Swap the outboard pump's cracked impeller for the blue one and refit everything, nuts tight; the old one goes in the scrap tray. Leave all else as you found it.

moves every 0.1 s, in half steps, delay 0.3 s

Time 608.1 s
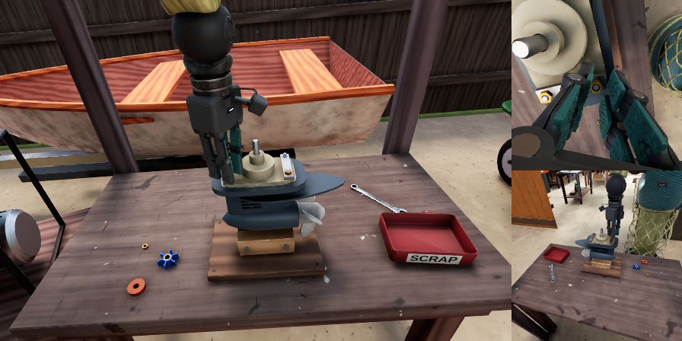C534 R481568357500600500441500419018e463406300

R499502498500520500500
hold
hold
R500500500500486500500
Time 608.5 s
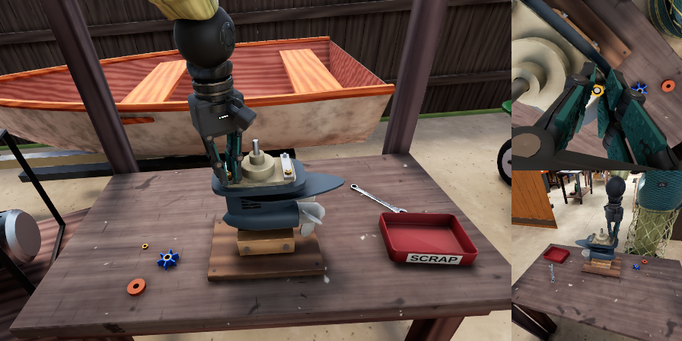C534 R481570357500600500410500457009e452409302

R500500500500462500500
R500500500500436500500
R500500500500410500500
R500500500500394500500e577490489
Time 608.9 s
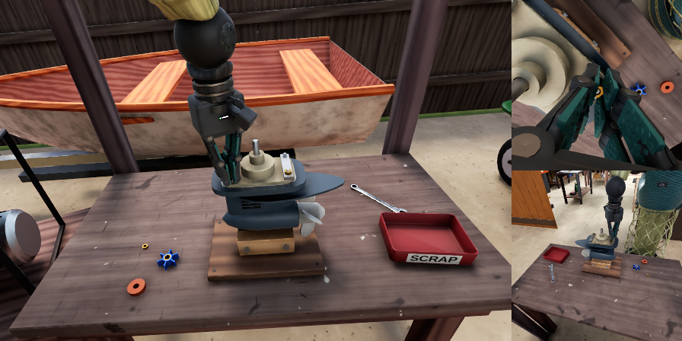C534 R481570357500600500413500451007e453409302

R500500500500390500500
R500500500500390500500
R500500500500390500500
R500500500498390501500e579502490
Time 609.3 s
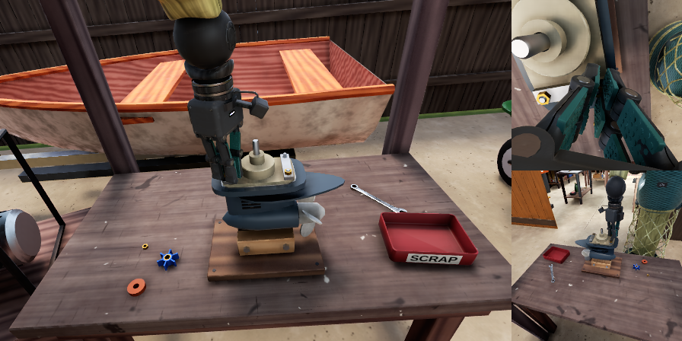C534 R481570357500600500465501406007e465407301

R500500500498390501500
R500498500500390500500
R500498500500390500500e582512487
R500498500500390500500
